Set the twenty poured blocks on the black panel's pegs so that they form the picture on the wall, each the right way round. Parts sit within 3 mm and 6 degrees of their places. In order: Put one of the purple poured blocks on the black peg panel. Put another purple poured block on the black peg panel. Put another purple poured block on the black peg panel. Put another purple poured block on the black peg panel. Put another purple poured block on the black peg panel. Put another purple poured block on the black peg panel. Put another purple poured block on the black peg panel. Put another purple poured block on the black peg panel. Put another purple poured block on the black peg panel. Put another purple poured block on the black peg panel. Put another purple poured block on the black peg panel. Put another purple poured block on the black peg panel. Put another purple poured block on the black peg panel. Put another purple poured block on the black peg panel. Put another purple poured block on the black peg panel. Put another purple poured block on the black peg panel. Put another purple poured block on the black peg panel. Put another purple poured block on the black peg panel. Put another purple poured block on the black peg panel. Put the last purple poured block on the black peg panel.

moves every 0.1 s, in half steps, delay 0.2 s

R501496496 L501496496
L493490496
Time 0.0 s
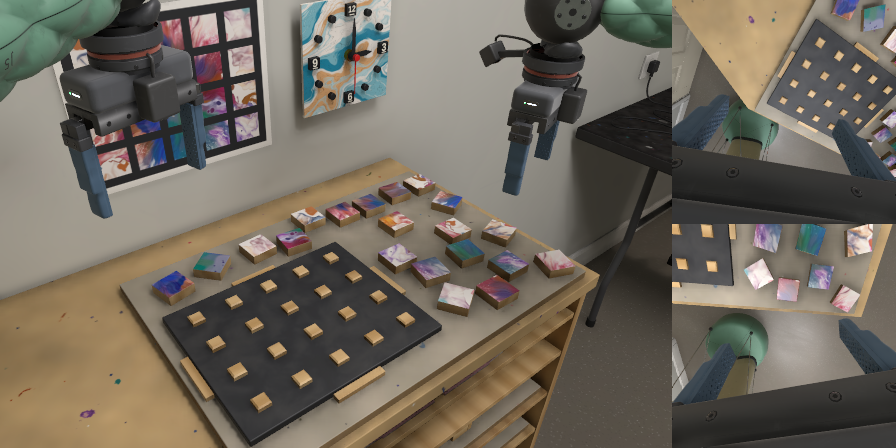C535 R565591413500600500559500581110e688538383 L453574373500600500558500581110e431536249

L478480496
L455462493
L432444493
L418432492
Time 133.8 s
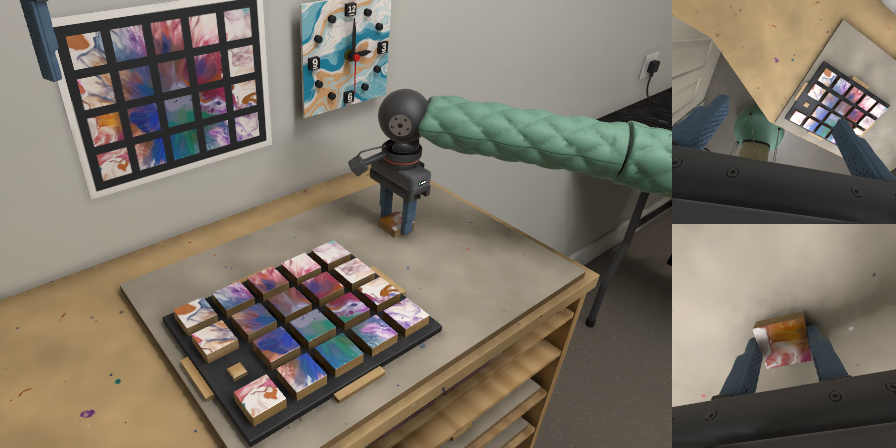C535 R529647465500600500442500581047e648597419 L421548371500600500558500581110e435530249

R477444461500518500500
R455460432500532500500
R439478408500542500500e450498514
R429490394500548500500e442500513
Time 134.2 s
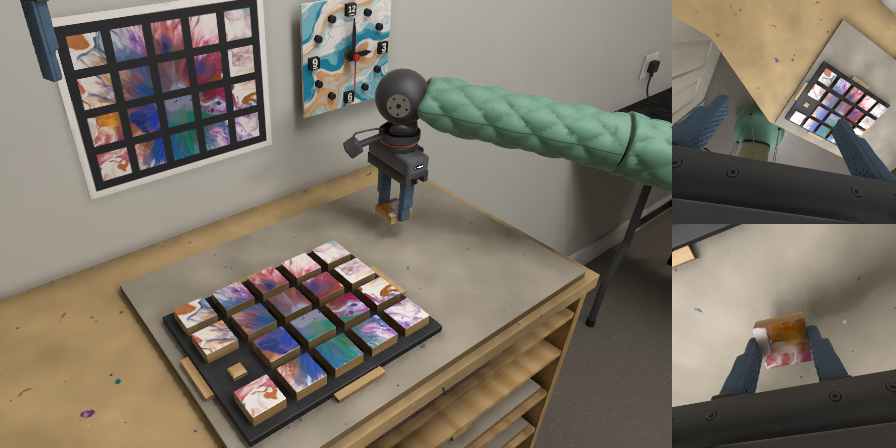C535 R526637460500600500449500586047e646596419 L421548371500600500558500581110e435530249

R430494392500552500500e438500514
R430498392500552500500e432506513
R430496392500552500500e428504514
R431496394500552500500e424504511
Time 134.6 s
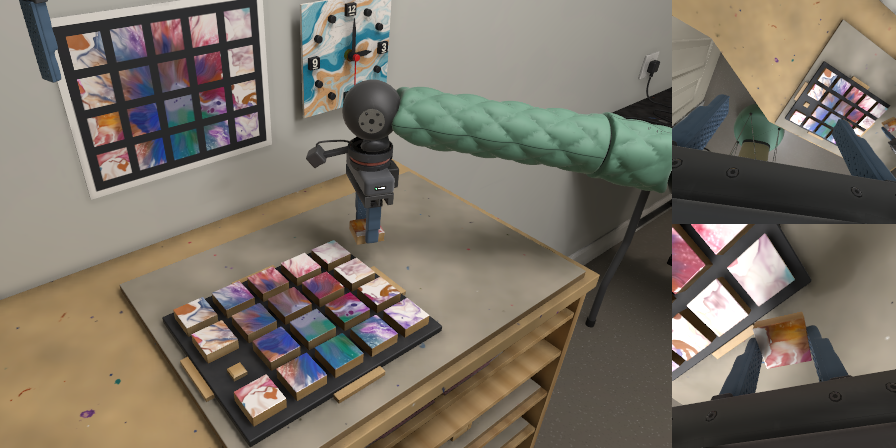C535 R510635437500600500486500599047e635595422 L421548371500600500558500581110e435530249

R430496392498552502500e418504510
R430496392498552502500e414504509
R430496390500552500500
R430496392500552500500
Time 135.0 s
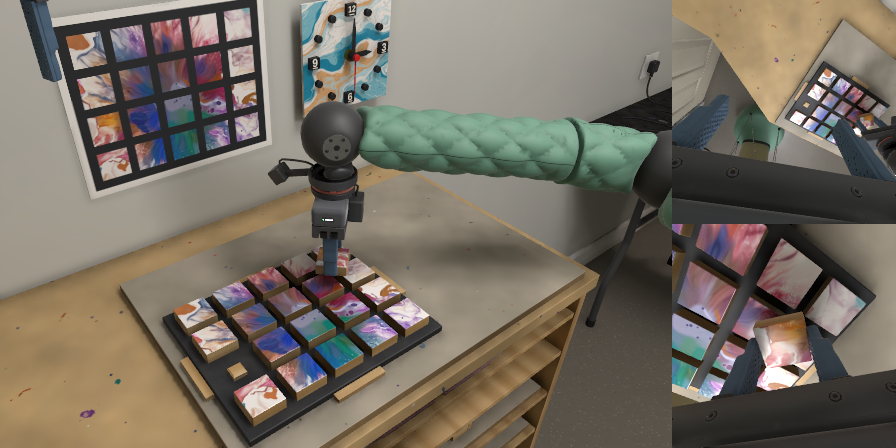C535 R496635416500600500522500598047e621595424 L421548371500600500558500581110e435530249

R431496394500552500500
R431496394500552500500e400502498
R431498394500550500500e399500494
R436502402500548502500e402504491
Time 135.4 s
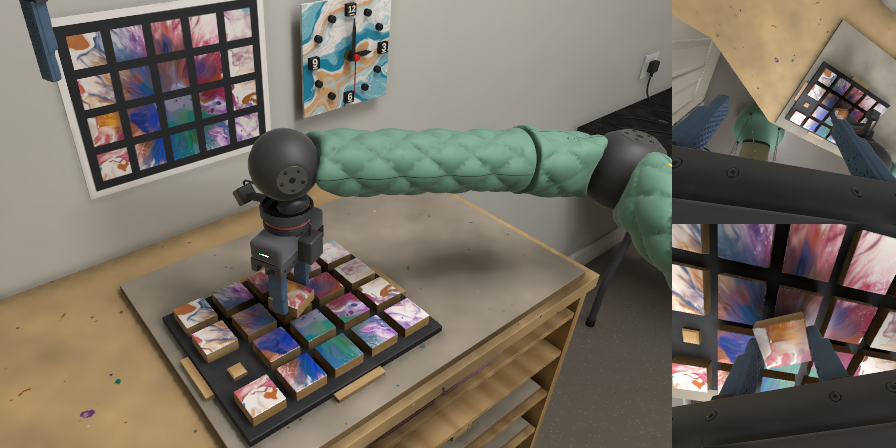C535 R481635394500600500556499583047e602595424 L421548371500600500558500581110e435530250

R442506411500544502500e411508488
R458510434500532502500
R472512456500520500500
R488510477500510500500
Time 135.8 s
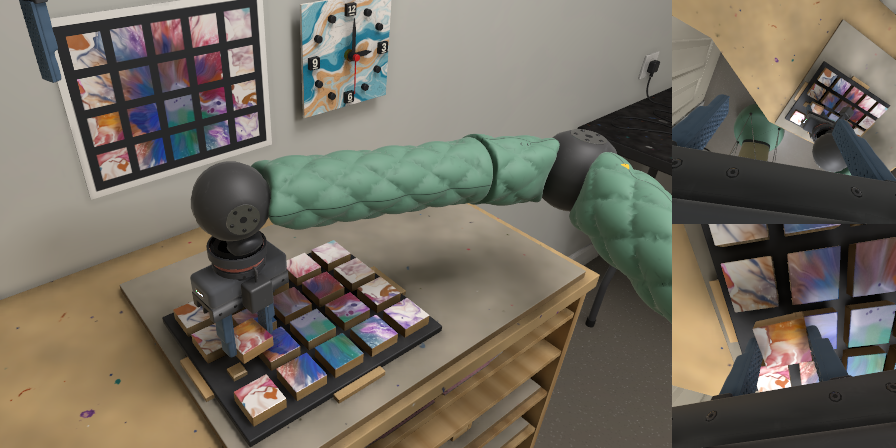C535 R469637377500600500578500563047e586595422 L421548371500600500558500581110e435530250

hold
hold
hold
R500506498
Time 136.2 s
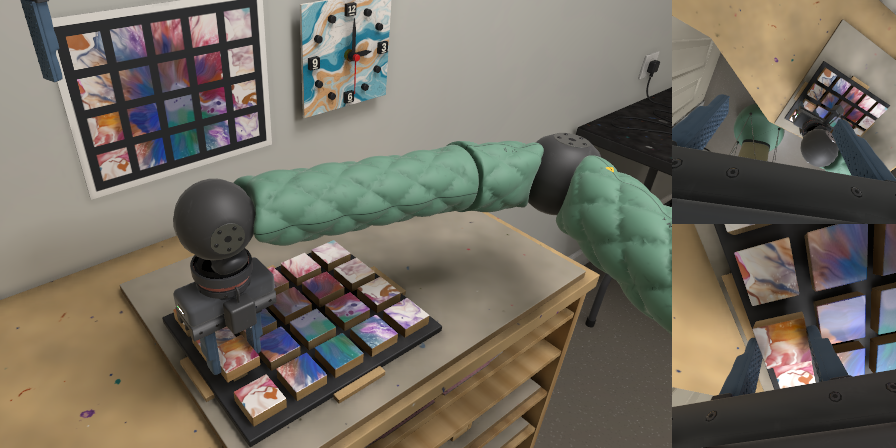C535 R467639375500600500580500560047e583595422 L421548371500600500558500581110e435530250

R500516500498500500500
R502520500
R502518498
R501514496
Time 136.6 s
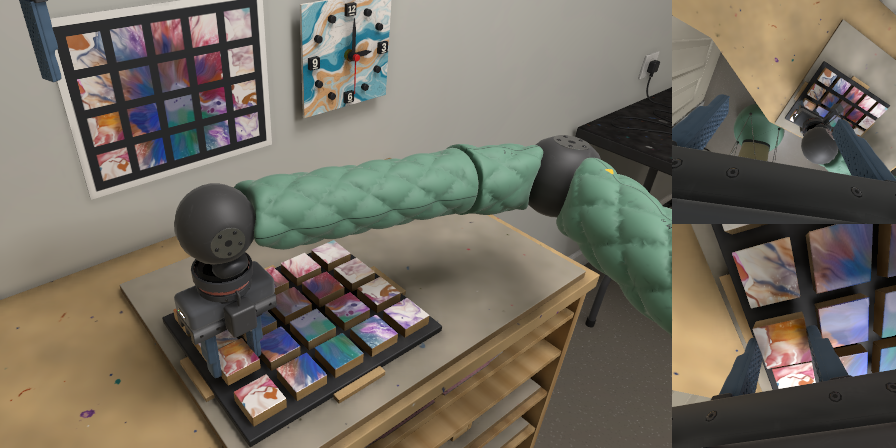C535 R467642375500600499580500560047e584597422 L421548371500600500558500581110e435530250

R501510496502500500510
R500504498502500500505
hold
hold
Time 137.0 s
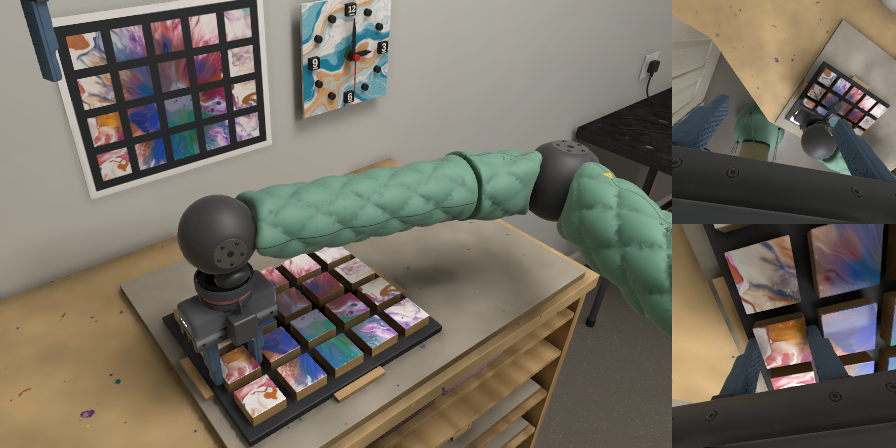C535 R467644375500600500580500560057e584598422 L421548371500600500558500581110e435530250

hold
hold
hold
R501474496
R501448494500500500540
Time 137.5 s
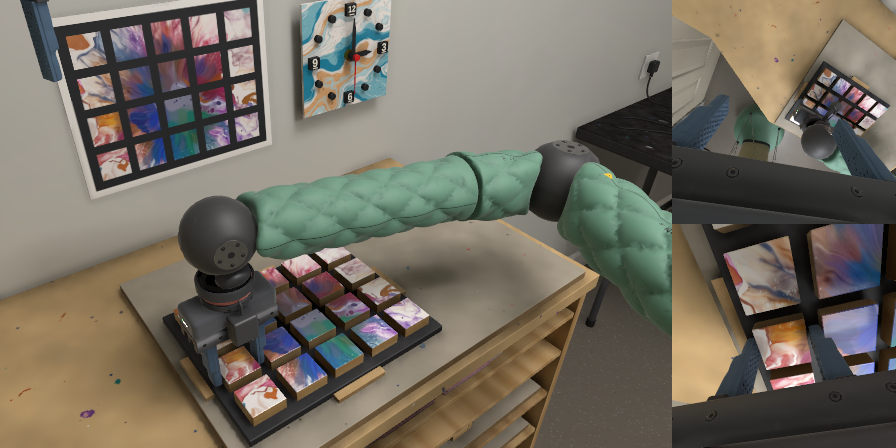C535 R468645375500600500580500560052e584598422 L421548371500600500558500581110e435530250

R506424481500500500540
R515414464500500500540e486466497 Le506510522
R527412438500500500540e483462495
R537416416500500500531e483464495 Le504514521
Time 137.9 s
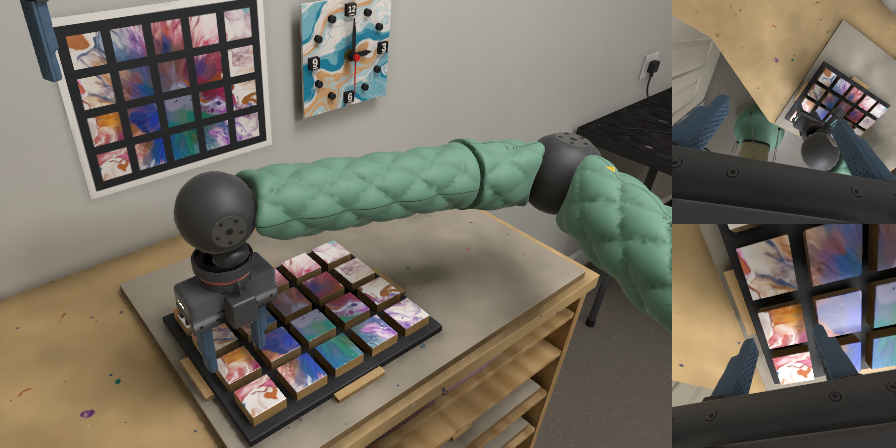C535 R468634373500600500580500560069e583595422 L421548371500600500558500581110e435530250

R544426405
R544428403
R541448406
R537454416
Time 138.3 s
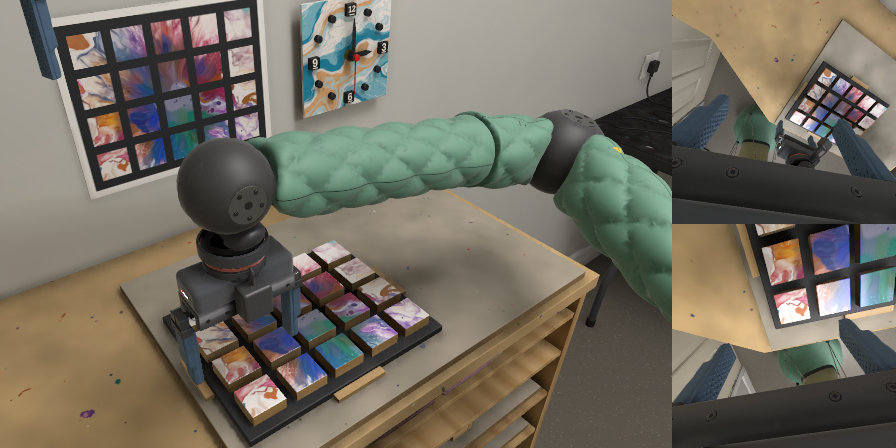C535 R476618357499600500580500560110e581586421 L421548371500600500558500581110e435529250

R527468438
R518478459
R508488479
hold
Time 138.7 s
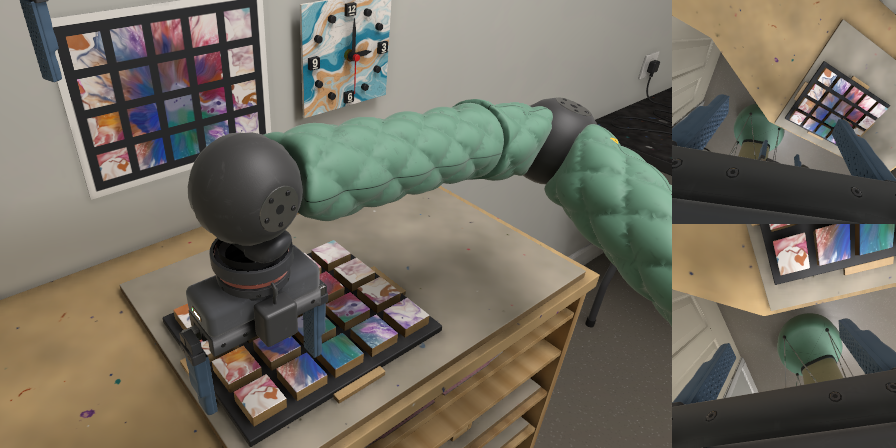C535 R482610341500600500580500560110e576581420 L421548371500600500558500581110e435530250

hold
hold
hold
hold
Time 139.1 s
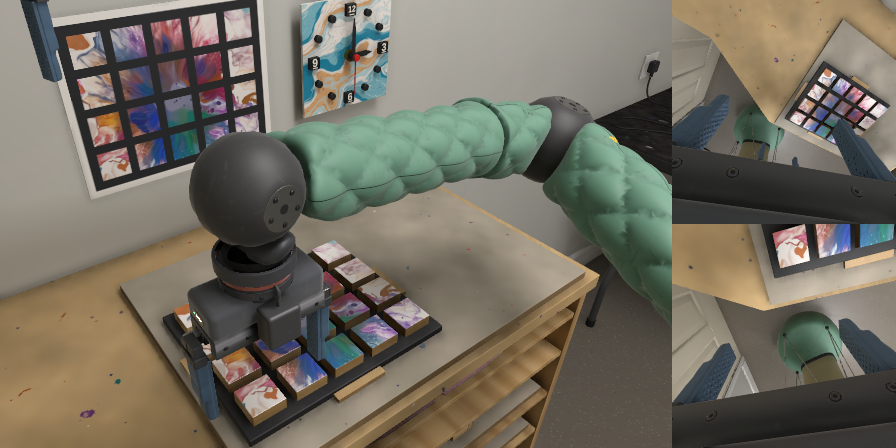C535 R483609341500600500580500560110e576581420 L421548371500600500558500581110e435530250

hold
hold
hold
hold
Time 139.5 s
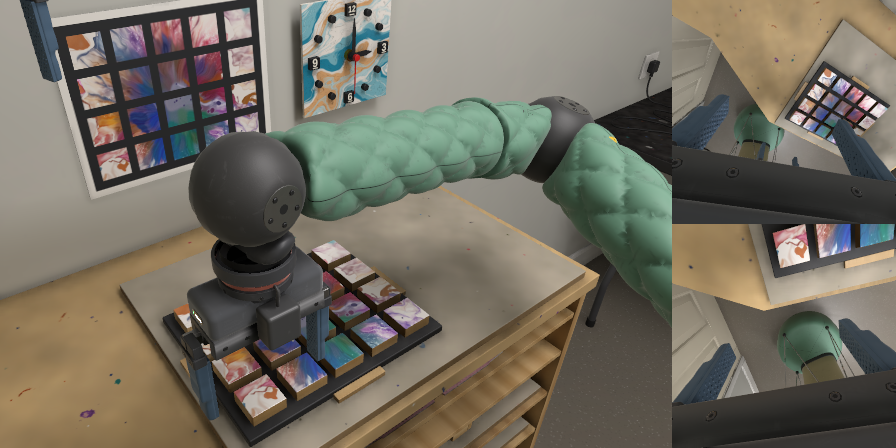C535 R483609341500600500580500560110e576581420 L421548371500600500558500581110e435530250

hold
hold
hold
hold
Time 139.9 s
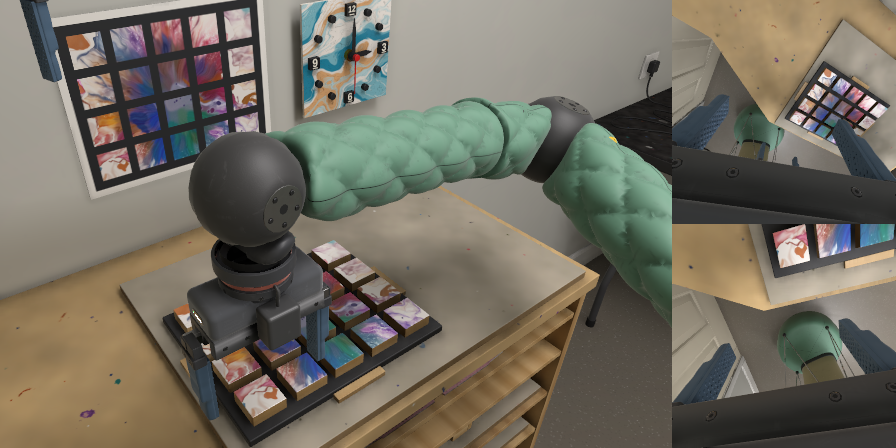C535 R483609341500600500580500560110e576581420 L421548371500600500558500581110e435530250

done
